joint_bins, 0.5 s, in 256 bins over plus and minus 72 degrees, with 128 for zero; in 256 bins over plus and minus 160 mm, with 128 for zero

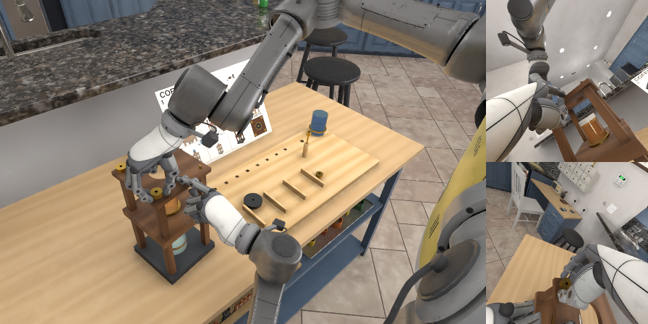R joints 96 29 -99 103 59 -40 59, 605 140 320, -1 -3 -100, 59 81 -2, 20, tips 16 33 134, 26 70 135, 7 70 135, -11 43 71. L joints 19 30 -65 106 -71 -74 98, 569 90 251, 87 6 -49, -49 -4 -87, 0, tips 27 -85 102, 31 -119 131, 5 -44 70, -11 -40 63. Torso joints 862. Base. Camera 186 463 836, 42 -64 -65, -83 -56 2

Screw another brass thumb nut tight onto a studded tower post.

130 128 125 128 130 134 123 0 132 160 112 126 112 122 127 113 121 128 128 125 128 128 128 128 128 128 128 0 128 128 128 128 129 129 128 128 128 128 128 128 127 128 128 128
